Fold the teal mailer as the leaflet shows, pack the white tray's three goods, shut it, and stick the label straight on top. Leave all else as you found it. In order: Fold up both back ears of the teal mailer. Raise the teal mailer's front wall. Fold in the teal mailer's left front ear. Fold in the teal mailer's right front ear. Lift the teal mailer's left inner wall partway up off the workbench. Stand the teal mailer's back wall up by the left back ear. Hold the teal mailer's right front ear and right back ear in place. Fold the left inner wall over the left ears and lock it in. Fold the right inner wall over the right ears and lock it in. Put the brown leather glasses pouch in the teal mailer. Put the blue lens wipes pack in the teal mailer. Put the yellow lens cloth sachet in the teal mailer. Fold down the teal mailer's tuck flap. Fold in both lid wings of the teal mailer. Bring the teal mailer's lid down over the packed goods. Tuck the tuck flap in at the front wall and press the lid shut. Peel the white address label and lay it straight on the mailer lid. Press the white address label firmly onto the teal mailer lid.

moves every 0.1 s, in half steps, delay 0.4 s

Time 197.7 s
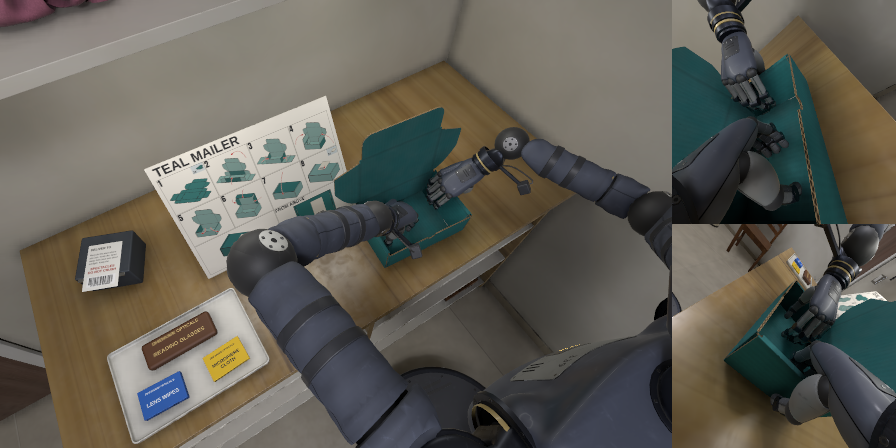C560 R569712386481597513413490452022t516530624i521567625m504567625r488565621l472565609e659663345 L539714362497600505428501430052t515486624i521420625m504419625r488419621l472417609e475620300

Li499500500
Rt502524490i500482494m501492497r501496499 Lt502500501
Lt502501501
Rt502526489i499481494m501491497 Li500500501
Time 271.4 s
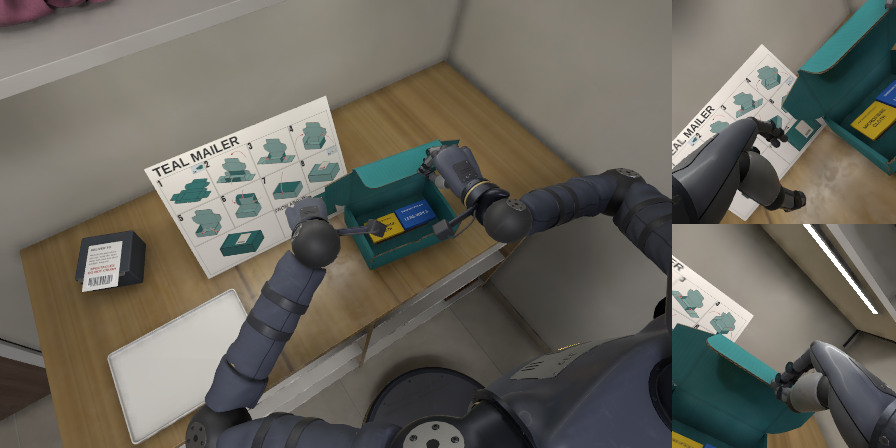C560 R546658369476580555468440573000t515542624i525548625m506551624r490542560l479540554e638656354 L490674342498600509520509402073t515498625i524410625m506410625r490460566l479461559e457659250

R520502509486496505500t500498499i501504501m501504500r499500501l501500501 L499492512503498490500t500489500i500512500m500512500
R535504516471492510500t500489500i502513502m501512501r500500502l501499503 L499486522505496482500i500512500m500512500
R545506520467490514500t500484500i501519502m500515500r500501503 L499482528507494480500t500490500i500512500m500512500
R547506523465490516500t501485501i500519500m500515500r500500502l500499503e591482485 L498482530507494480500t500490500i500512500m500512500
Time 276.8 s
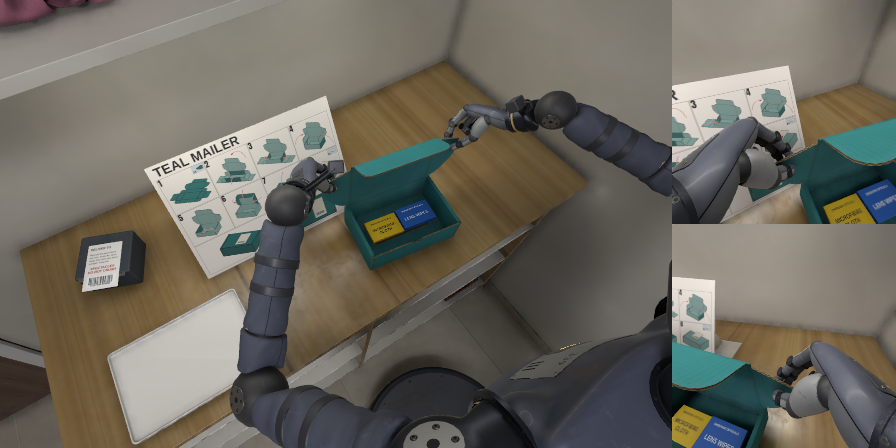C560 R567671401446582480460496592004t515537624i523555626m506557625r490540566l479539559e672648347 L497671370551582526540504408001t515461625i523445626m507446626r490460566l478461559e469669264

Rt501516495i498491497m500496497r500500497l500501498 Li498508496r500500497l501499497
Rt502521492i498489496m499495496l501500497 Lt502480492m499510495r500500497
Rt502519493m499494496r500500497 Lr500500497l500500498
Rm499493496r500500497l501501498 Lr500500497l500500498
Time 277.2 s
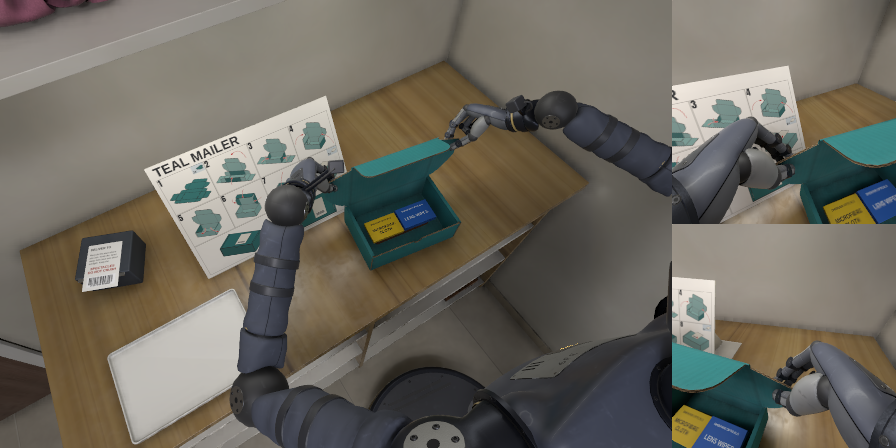C560 R567671401446582480460496592002t515537625i524554626m506553626r490540566l479539559e672648347 L497671370551582526540504408000t515460625i523446626m506446626r490460565l478461559e469669264

Rr500500497l501500498
Rl500500498 Lr500499497l500499498
Rr500500497l500500498
hold
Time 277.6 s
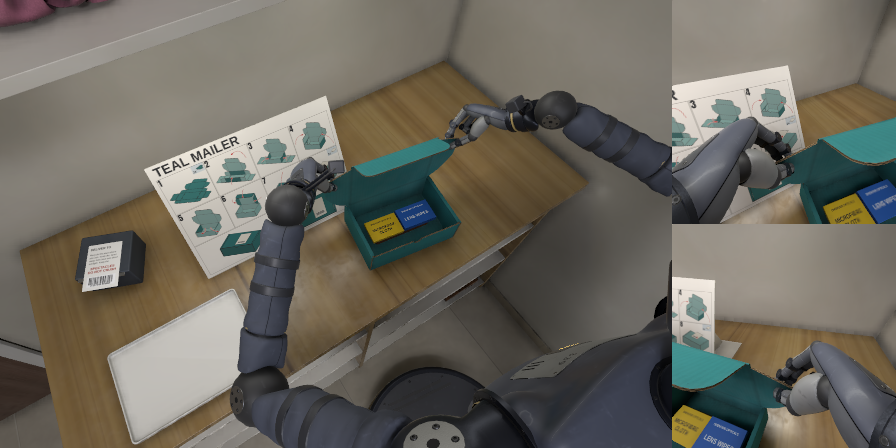C560 R567671401446582480460496592000t515540624i524553626m506553625r490540563l479539557e672648347 L497671370551582526540504408000t515459624i523446625m506446626r490460561l479460556e469669264

R502500496500508500500i497489496m500494497r500501497l500501498 L500498496500490500500r500499498l500499498
R503500490500522500500 L503500490498476498500
R505500486500532500500 L507500484498466498500
R505500482498536502500r499501499l500501498 L509500484500464500500r499499499l500500499
R503500480498538502500 L511500485500464500500
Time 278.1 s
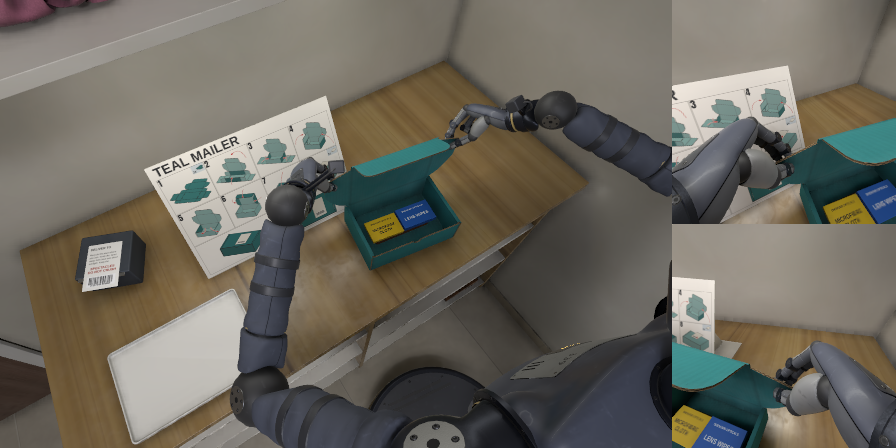C560 R567671401446582481461496592000t515540624i524552626m506553624r491540559l479540554e672648347 L497671370551582526540504409000t515459624i523446625m505446626r490459558l478459553e469669264

R501502480500538500500 L513502487500464498500
R499502480502536502500m499492496r500502499 L515502487502462498500m500512494r500499500
R497502476502536502500e482520501 L519502485504462498500
R496504470504536504500 L525504483506464500500
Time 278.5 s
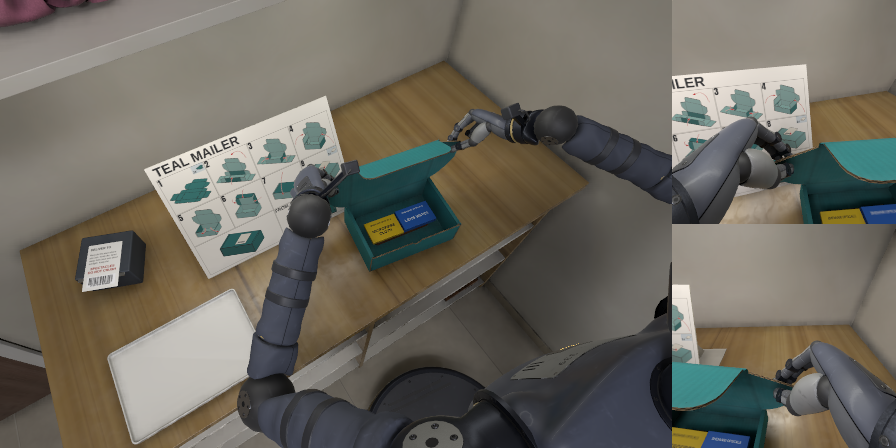C560 R568671398442581493484497599000t515540624i524551626m507554625r490541557l479541552e673650345 L498671368544582538561504421000t514459624i523447625m505445626r490458556l478458551e471672262

R494506466508534506500t504517494m499490495 L531506480510468503500t504482493m499514493
R490510459510530509500 L535508478514470503500e536528498
R488514455513526511500t505515494 L537512480516472501500
R484516457513524511500t505515494i496488495 L539516482518476501500
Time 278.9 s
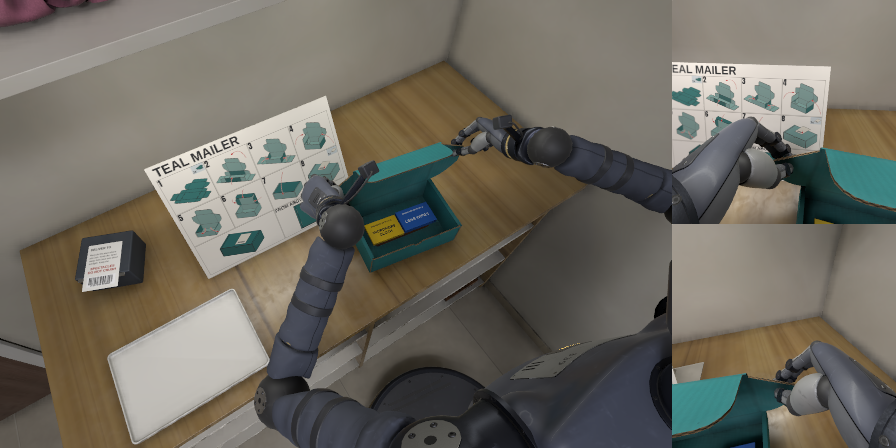C560 R569671395442581511513495599000t513541624i524551625m507556625r490543556l478541551e671654344 L500671365531580551581505442000t513458624i523447625m506444626r490457556l478458551e477678263

R482518459513522511500 L539518484518478503500
R480522461515518511500 L539520488518480503500i498511496m499510495
R480526465517514513500i496485494m499494498e473540479 L537524490520486505500
R480528467517512513500t502516494i497486494m499496499e479536477 L537528490522490505500
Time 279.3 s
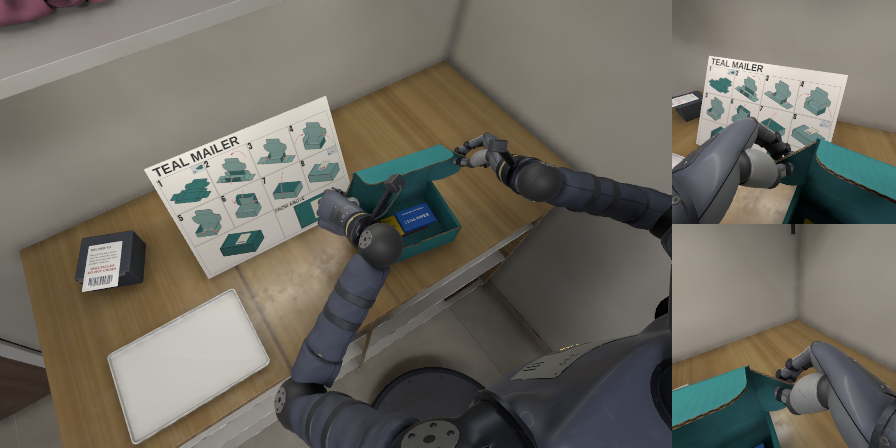C560 R569672388441574533536488593000t515541624i525553626m507554625r490543556l478541551e666662342 L505672360516574565592512463000t514458624i523445625m506446625r490457556l478458551e485684262

R482532469519508511500e483536473 L534530492524492507500
R483534473521506511500e492532472 L532532494524494507500t498482493m501507497
R485534475523502511500t498517493m500499499 L530534494524498507500
R485534477523500511500 L528534496524502509500e504508468
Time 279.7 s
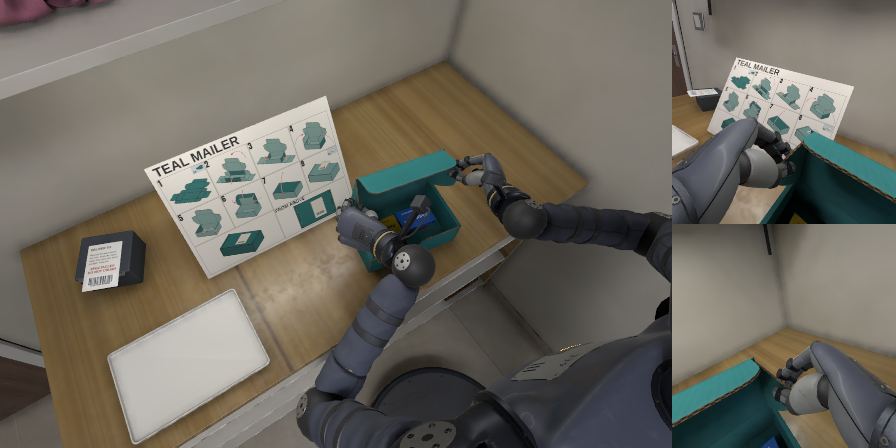C560 R567674380440563550551481584000t517540624i524555627m506551624r490543556l478541551e660671338 L512675357504563578596519480000t517459625i523442626m505449624r490457556l478458551e493690258

R485534477523498511500t496516494i495482493m501500500 L526534495524502509500t494482493e500506472
R485528481518496507500 L522528497520504507500
R487518489508496502500t494516494
Lt492483493
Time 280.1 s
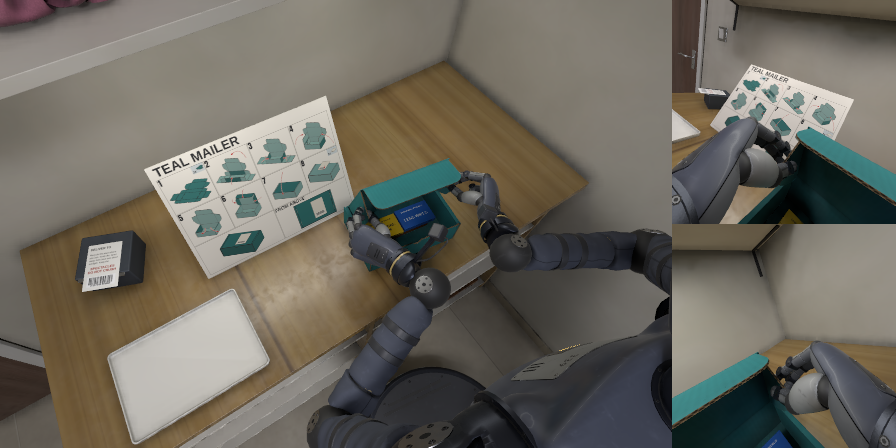C560 R566679376439546564559472576000t520540624i525558627m506550624r490543556l478541551e659677332 L516679354494547588596528491000t520459625i523440627m506448625r490457556l478458551e498694251

hold
Rt493515494 Lt491484493
R490500503492492494500t496508497i499490497m500499500 L507500510492510498500t495492497i499508498m500504498
R491490514481488487500t501500500i500499500m500499500 L499488516478512495500t501500500i500501500m500501500
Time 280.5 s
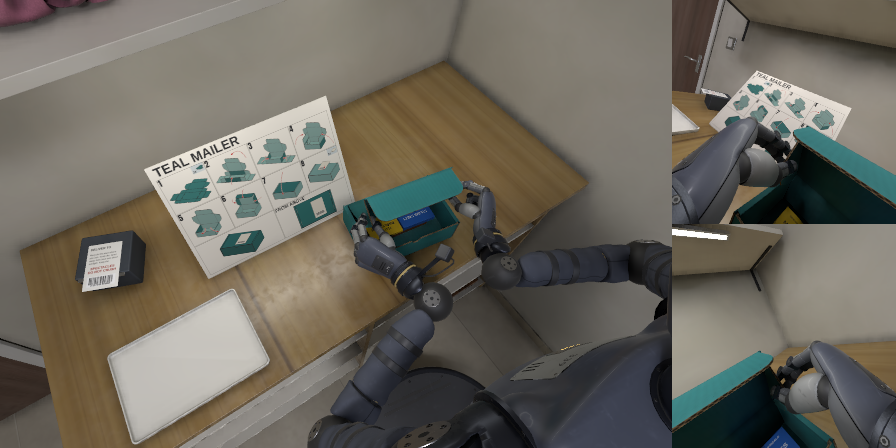C560 R565682373438535570562467571000t520541624i524560628m507552624r490543556l478541551e659681328 L518682353491536593594533497000t520458625i523439627m506447626r490457556l478458551e499695246

R495480520473486481500t500498500i500501500m500501500 L491478518470514494500t500501500i500498500m500498500
R501478522473484481500t500497500i499502500m500503500 L483476513468518494500t500503500i500497500m500497500
R511478523477482481500t499496500i499503500m500505500e530452536 L476476507470520496500t499504500i499497500m500496500
R521474523483478481500t498492500i500509499m500509500r500499502l500499501 L470474500474522499500t498509500i499495499m500492500r500501502l500501501
R531470520487474483500t497485500i500513497m500517500r500497503l500498505 L464472492480524503500t497516500i500487498m500483499r500502504l501503503
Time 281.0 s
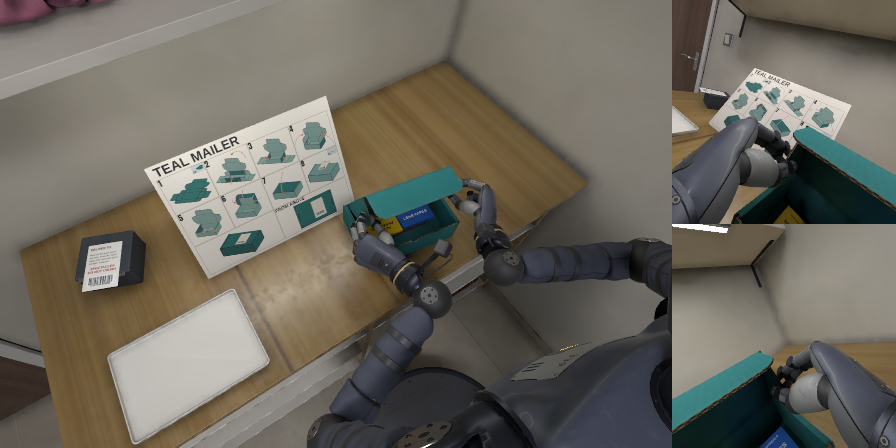C560 R565680374438541567560470574002t520540624i524561628m507553625r490543556l478541551e659680329 L517681353493542591595530493001t520459625i523438627m507446626r490457556l478458551e498694248

R537466514491472485500t497478500i499516497m500521499r500498506 L463468484484528505500t496522499i500482498m499474497r500501503l501502505
R542464510497470488500t497480500i500514498m499522500r500499504 L465462476490530507500t497521499i501485499m499478498r500501506l501501503e419450472
R542462506503470488500i500508500m499512501r500500503 L465462472494530508500i500494500m500489500r500501505l500500502
R532468504509470488500r500500502l501500502 L475470479497530512500m500499501r500501505l500500502
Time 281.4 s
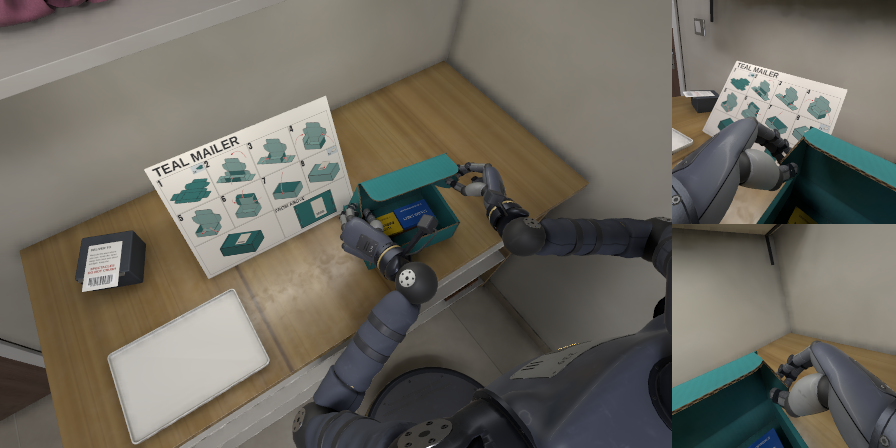C560 R567676379438560550546476586011t519536624i524565628m507558625r490543556l478541551e665670336 L513676355506560580594524475011t520463625i523434627m507441626r490457556l478459551e491690252

R514482503519472489500t499498500r500500502 L488484491503528520500t499502500i500501500r500500502
R502494504525474489500i500499500r500500502 L498494504509526526500r500500502
R496498506527474489500r500500502l500500502 L500498508511526527500l501500502
R496498506527474489500r500500502 L500498506511526527500
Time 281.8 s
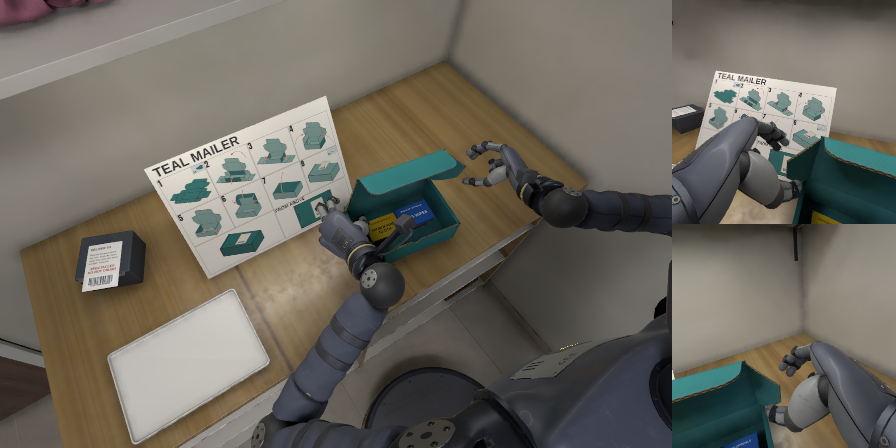C560 R576669381435568534524475594053t516514625i524582625m506582625r490540562l478539556e681654336 L505669350519567571585525453055t516486624i523417625m506416624r490459563l479461555e474680246

R496498504527476489500r500500502l500500502 L498496504511524527500
R498496504527476489500 L498496504511524527500l500500502
R498496504527474489500 L500496506511526527500l500500501
R498496506527474489500 L500496506511526527500
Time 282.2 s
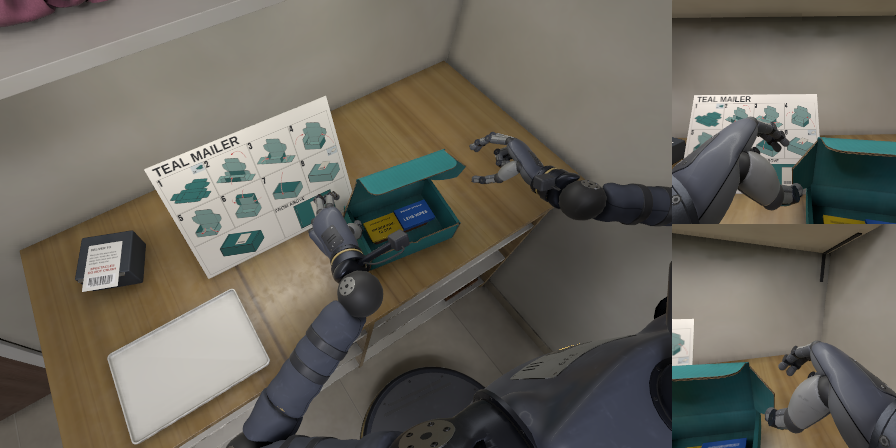C560 R577666381434568532502458591056t515511625i524582626m506582626r490540564l479539558e689647333 L504666350522568570568541439055t515488624i523418625m506418625r490460566l478461557e466673239

R496496506527474489500 L498496506511526527500
R496496506527476489500 L498496506511526527500
R496496504527476489500 L498496506511524527500
R496496504527474489500 L500496504511524527500
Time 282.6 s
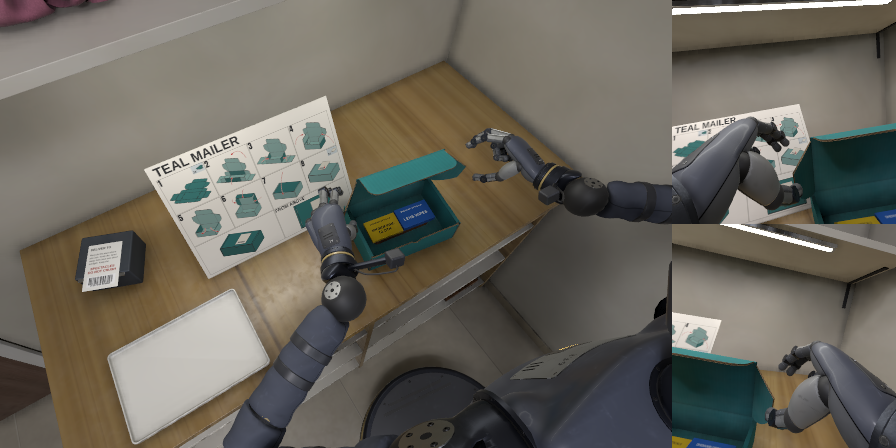C560 R577665382433567533481442579056t515511625i524582626m506582626r490540566l478539559e693644331 L504665351521567571545558432055t515488624i523418625m506418625r490460566l479461559e461667234

R498498504527474487500 L500498504510526529500
R498496504527476487500 L500496506511526527500
R496494504527476489500 L498496506511526527500
R496496506527474489500 L498496506509526526500
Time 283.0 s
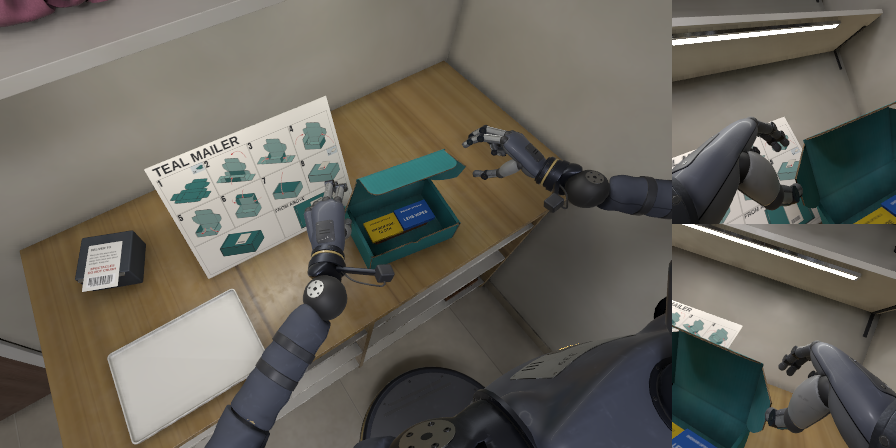C560 R576664383432566534462430560056t515511625i524582626m506582626r490540566l478539560e694642329 L504665352521566572519570431055t515488624i523418625m506418625r490460566l479461559e457660231

R498498506527474489500 L498496506509524526500
R498498504521480491500 L498498504507518520500
L500500502503510510500
hold
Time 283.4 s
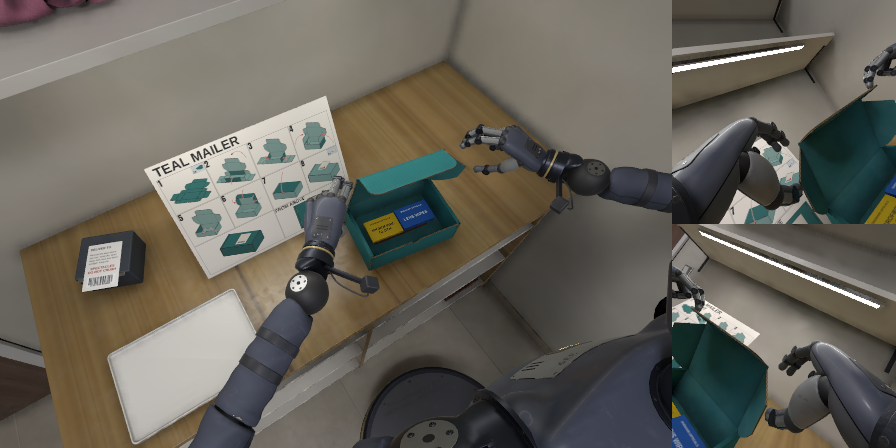C560 R575663384432565534446424536056t515511625i524582626m506582626r490540566l478539560e694643329 L503664353522564573490576436055t515488624i523418625m506418625r490460566l479461559e454654231

L500498498
hold
R490498501498500500500 L504498508
R472494504496500500500 L509496524496502498500
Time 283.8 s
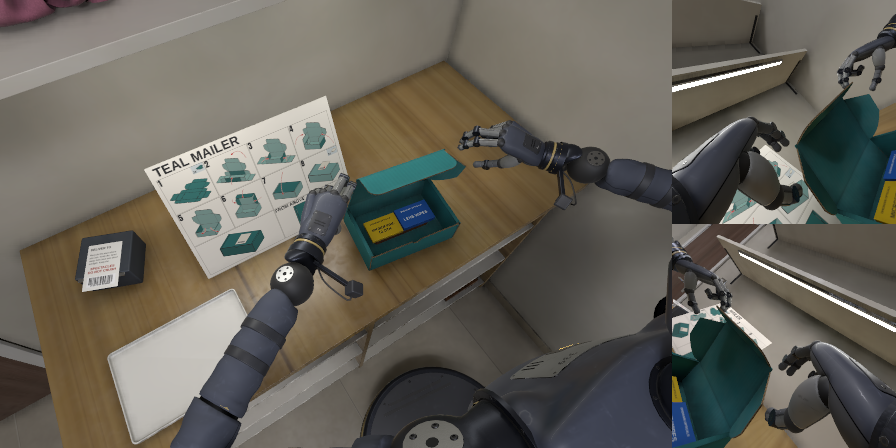C560 R574663385431564534438424517056t515511625i524582626m506582626r490540566l478539560e693647328 L503663354522564573470576442055t515488624i523418625m506418625r490460566l479461559e451648233

R462494504496502498500 L516496531494502498500
R462500496496502498500 L527500527
R467504488 L533504518
R467506484 L535504514
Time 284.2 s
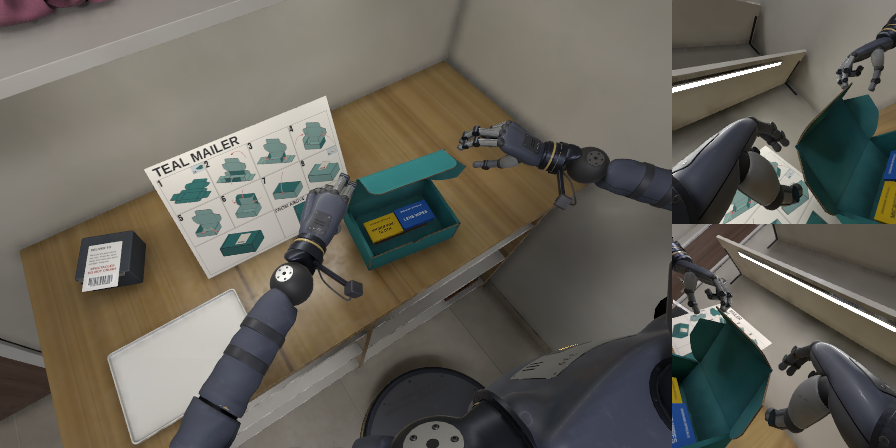C560 R573663385431564533438424518056t515511625i524582626m506582626r490540566l478539560e692647329 L503663355522564573470576442055t515488624i523418625m506418625r490460566l479461559e451648234

R469506488 L529506514
R472508493e481496519 L525508513
R478510495t501502500e483498515 L519510511
R482508495 L512508509t501499501
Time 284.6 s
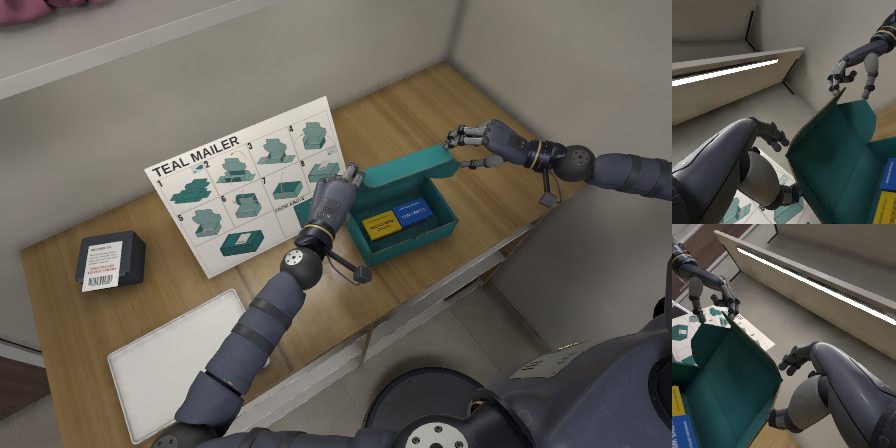C560 R566663384432566533437425520056t514511625i524582626m506582626r490540566l478539560e688641337 L509663360524566571471575441055t514488624i523418625m506418625r490460566l479461559e451647242

R490508499 L506508506
R496508502t501503500 L502508504t501500501
R502510492504500502500t500501500 L504512494504500500500
R509516474508500504500 L511518477508500502500t501501500
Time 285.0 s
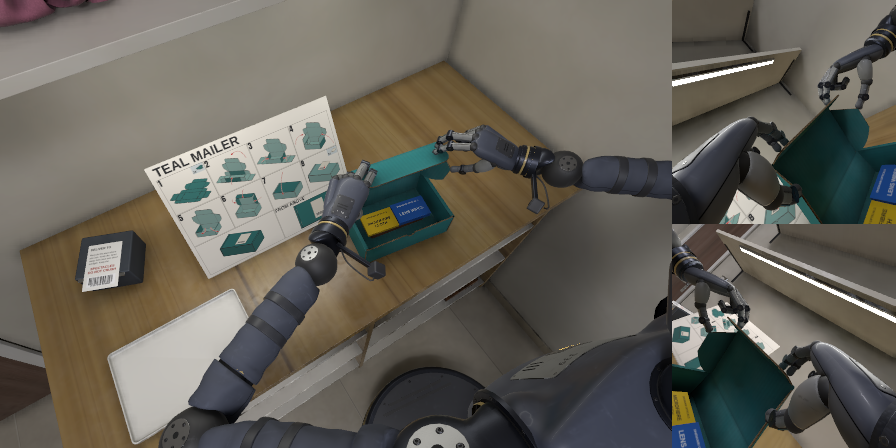C560 R560664382432566533437425520057t514510625i524582625m506582626r490540566l478539560e684640341 L514664363524566571471575441056t514489624i523418625m506418625r490460566l479461559e452650247

R516522463512500505500t500499500i500499500 L516522465512500505500
R516522459514500505500 L516524461514500505500t501501499e527554451
R516524459514500505500 L516526461514500505500t500500499e533556450
R514528463514500507500i500498500 L516528463514500505500e541560448
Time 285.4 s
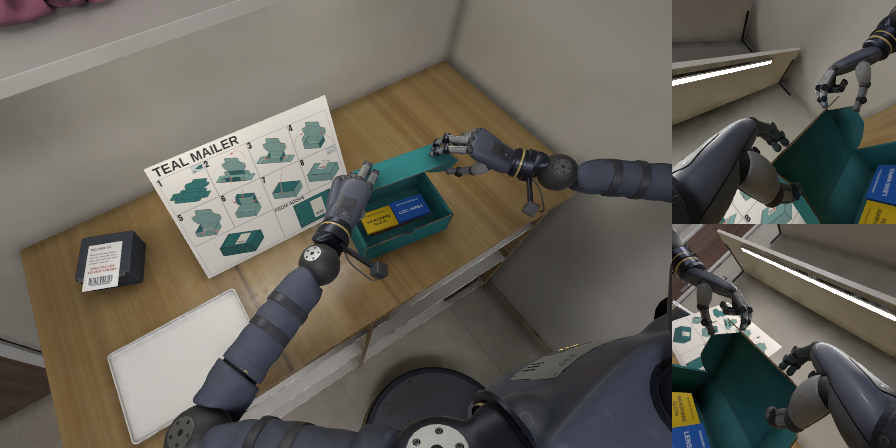C560 R559666381432565533437424519055t515513625i524582625m506582626r490540566l478539560e684642341 L515666362524565572470575441054t516487625i523418625m506418625r490460566l479461559e453652246

R514532465510500505500e509562438 L516532465512500505500t499500500i501501500e543556448
R516536467506500502500i500499500e512528459 L514534465508500504500
R516536467i500501500m500499499e513502479 L514536467504500502500i500501500m501501500
R514538469504500500500i500501500 L514536469
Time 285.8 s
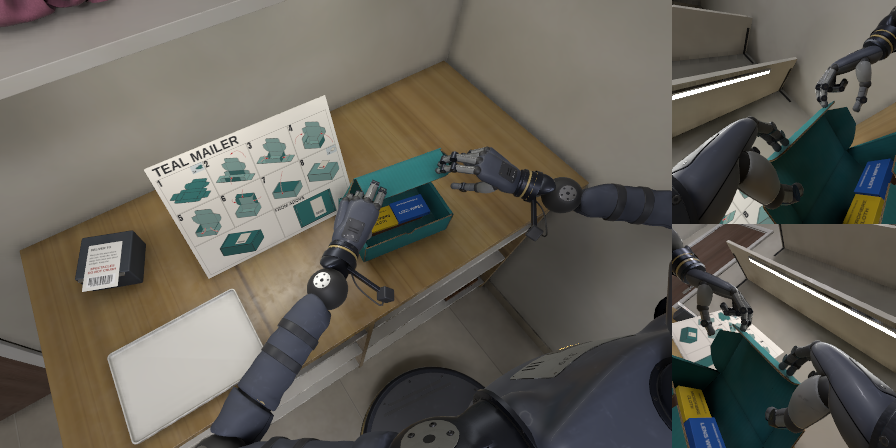C560 R562670373429559539440421512055t515512625i524582625m506582626r490540566l478539560e688653331 L519671355521559578468579448056t516488624i523417625m506418625r490460566l479461559e459663237

R512538471504500500500 L514536471504500502500
R512540471504500502500 L511538473
R509532476 L509532478502500500500
L505516490m499500500
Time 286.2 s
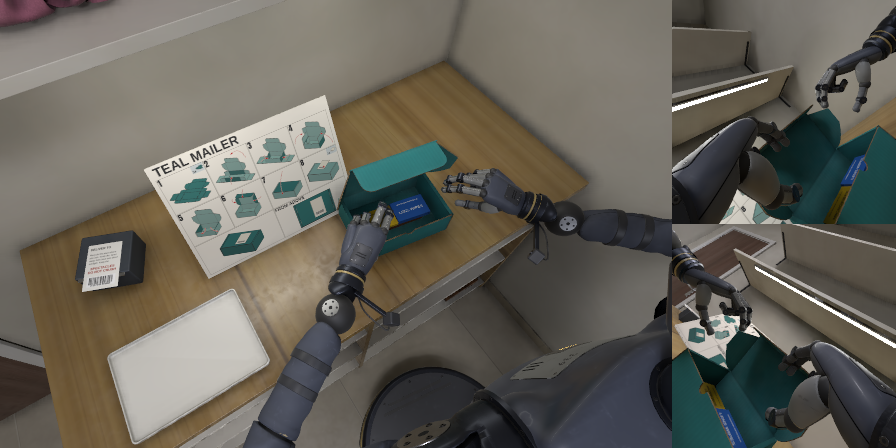C560 R566677366428555542443418508055t515512625i524581625m506582626r490540566l478539560e690660321 L522678347520555581465582454055t515488624i524418625m506418625r490460566l479461559e468674226

hold
hold
hold
R500500500
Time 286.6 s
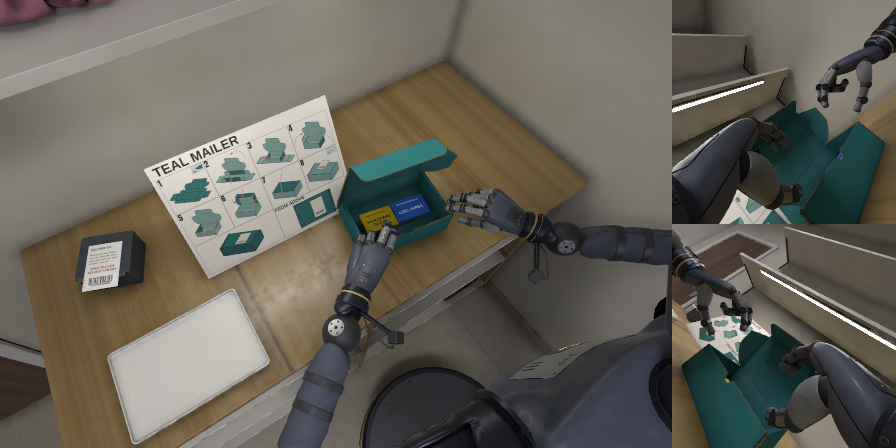C560 R568685360427553544444418506055t515512625i524582625m506582625r490540566l478539560e692660319 L524685341519553582465582455055t515488624i524419625m507418625r490460566l479461559e478681217

R502496504 L496496502
R510476531492504498500 L471474512492496498500
R521454559484510495500 L443452523486492493500
R524444567480512493500e513460517 L430444528482490491500
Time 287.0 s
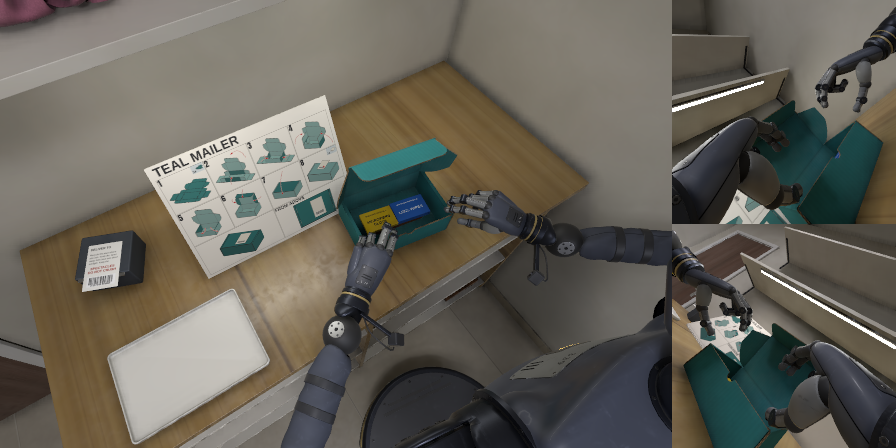C560 R568686360427553544444418506055t515512625i524582625m506582625r490540566l478539560e692660319 L524686341519553582465582455055t515488624i524419625m506418625r490460566l479461559e478681217

R523442565480510495500e512436535 L430446528483490489500
R518446569482510495500 L434446533484490491500
R510452575484512495500 L442450541484490491500
R496462578488508497500 L447460555
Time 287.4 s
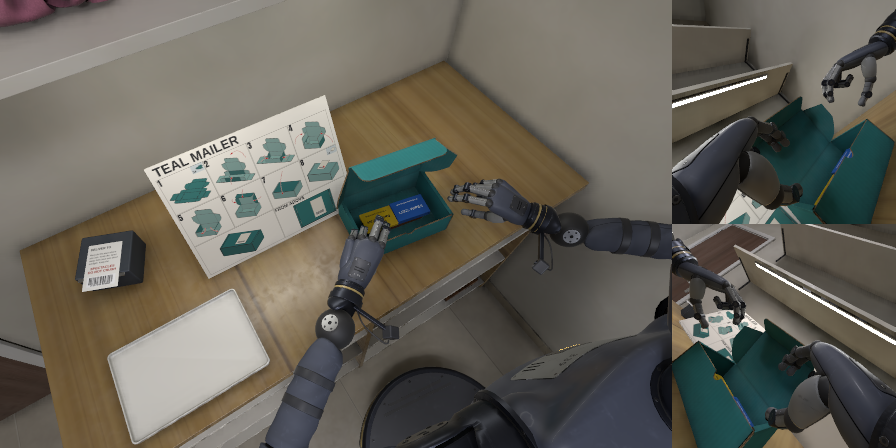C560 R571681366430557543442419513055t515512625i524582625m506582625r490540566l478539560e693657320 L518680344518557580468581450055t515488624i524419625m506418625r490460566l479461559e469674221

R482470581 L454468570496498498500
R466478574 L466476576
R460482568 L478480577
R455488550 L500488566
